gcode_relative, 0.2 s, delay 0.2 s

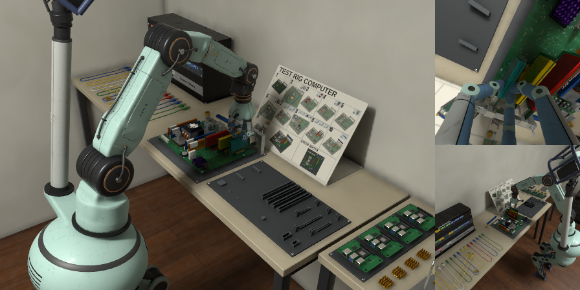R 501 73 78, 2 2 -100, 2 100 2, 5, tips 0 -14 145, 6 8 143, -4 8 143. Base. Camera -385 -991 891, 50 69 -52, 81 -59 0

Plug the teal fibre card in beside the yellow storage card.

G91 G1 X0.1 Y-0.1 Z-4.0 A0.0 B0.0 C0.0 S35.0
